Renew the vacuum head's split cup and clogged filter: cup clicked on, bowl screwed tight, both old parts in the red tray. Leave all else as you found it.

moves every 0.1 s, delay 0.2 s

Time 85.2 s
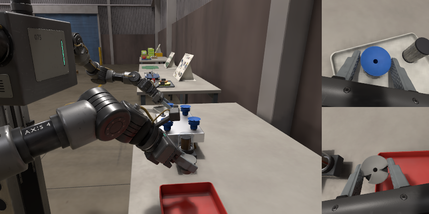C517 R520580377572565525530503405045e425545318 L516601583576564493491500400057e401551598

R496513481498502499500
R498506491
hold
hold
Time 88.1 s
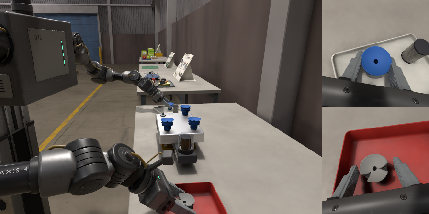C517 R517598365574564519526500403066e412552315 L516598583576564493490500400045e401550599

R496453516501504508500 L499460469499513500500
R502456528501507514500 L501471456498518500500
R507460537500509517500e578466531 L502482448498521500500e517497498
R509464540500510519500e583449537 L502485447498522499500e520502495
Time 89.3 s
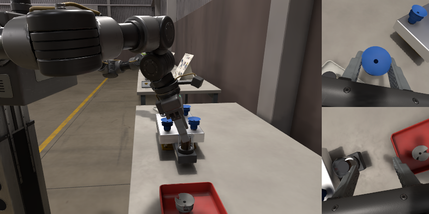C517 R519565398533594503492506401066e463500343 L513573536555561444430498429045e418541600

R505510539500510517500e517482565 L487494460501523499500
R505513536500509515500e513488565 L487494463501522499500
R504512528501507512500e508494555 L486497466501522500500e527494488
R503509521501505509500e505497543 L485498466501522500500e527490489
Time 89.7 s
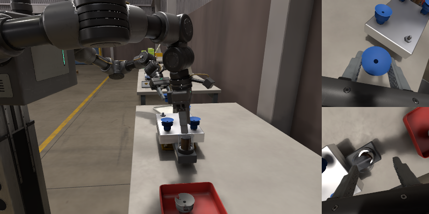C517 R521567413510599500477502403066e472490368 L509570520537562431412500452045e429542595

R501505510e502499524 L484500470501521500500e525488490
R500503504 L485501474501519500500e523490490
R500501500500500500500 L488502480501515500500e519491491
L491502486501511500500e515493493
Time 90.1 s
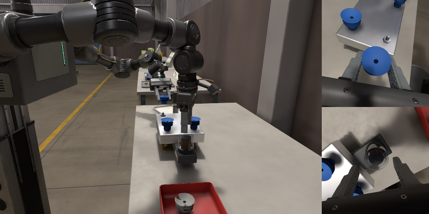C517 R522570420500600500471500404066e474488385 L504570508517563424402500479045e439540590

L495501493501506500500
hold
hold
hold
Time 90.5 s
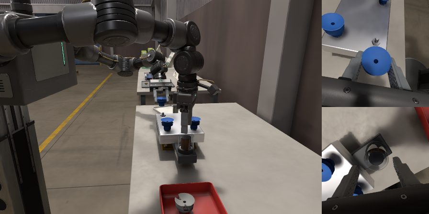C517 R522570420500600500471500404066e474488385 L501571503507564423400500492045e445537588

R499504499500503500500 L501500489e506498496
R500510499500507500500e500503500 L502499477e511497492
R500516499500510500500e501505501 L503499467e516500486
R500519499500512500500e501507503 L503498464
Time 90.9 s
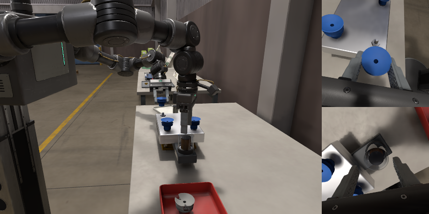C517 R521571420500600500469500405066e474489385 L501571501506564423400500492045e445537587

R500520499500514500500e501509500 L502499466
R500519500500513500500e501509501 L501500472
R500516500500511500500 L501504482
R500512500500508500500 L500507490
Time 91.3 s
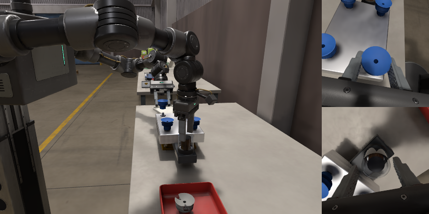C517 R522578420500600500454500411066e474491386 L502570488506564424400500492045e452538581

L500509497
R499502500 L500509499
L500509500
L500509500
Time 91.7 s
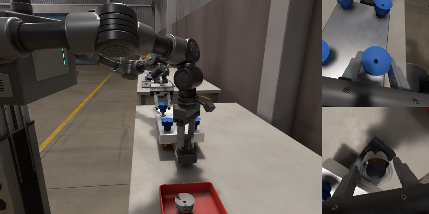C517 R522582420500600500446500416066e474494386 L502573485506564423400500492045e454540578

L500510500
L500509500
hold
L500505500
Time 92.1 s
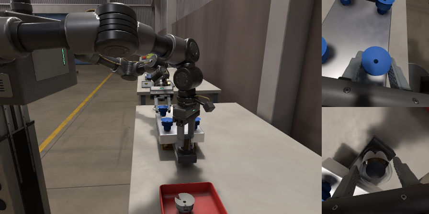C517 R522582420500600500446500416066e474494386 L503576485507564423400500492045e453542577

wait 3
R501501500500500500460
R501501500500500500460
R501500500500500500460
hold
hold
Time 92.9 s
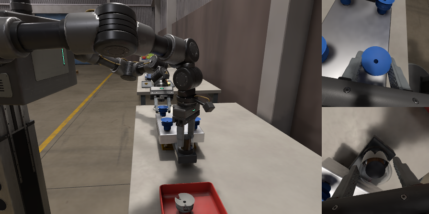C517 R521582420500600500446500416066e474494386 L502576485506563423400500492045e452542577

hold
R500501500500500500460
R501501500500500500490
R501501500500500500490 L500504499
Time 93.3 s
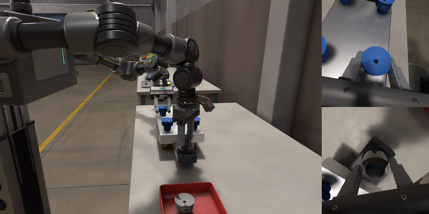C517 R521582420500600500446500416053e474494386 L502576485506563423400500492045e453542577

R501501500500499500490 L500502499
R501501500500494500500 L500499499
R501501500500475500500
R501501500500455500500
R501501500500442499500
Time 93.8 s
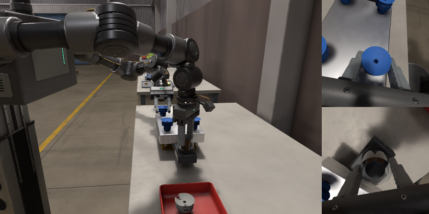C517 R521582420500600500449500414053e474494386 L502576485506564423400500492045e453542577

R501501500500438499500
R501501501500438499500
R501501501500439499500
R501501501500439499500
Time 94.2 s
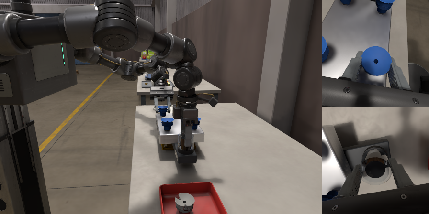C517 R521582420500600500521500402053e474490387 L502576485506564424400500492045e453542577

R501501501500438499500e499494502
R501501501501438499500e500500499
R500501502501438499500e501505498
R500500502501438499500
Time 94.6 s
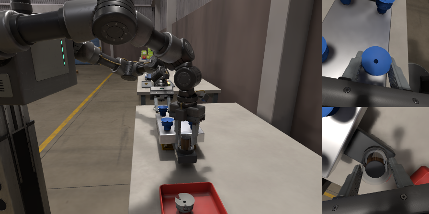C517 R522582419500600499584500446053e473486389 L502576485506564424400500492045e453542577

R500500502501438499500e500499500
R500501502501438499500
R500501502501443499500
R500501502501461499500
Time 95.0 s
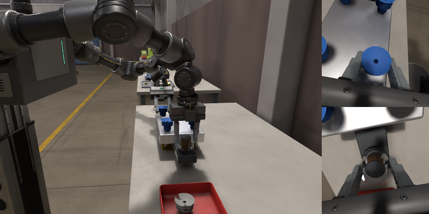C517 R522582419500600499597500524053e473486389 L502576485506564424400500492045e453542577

R499501502501481499500
hold
hold
hold
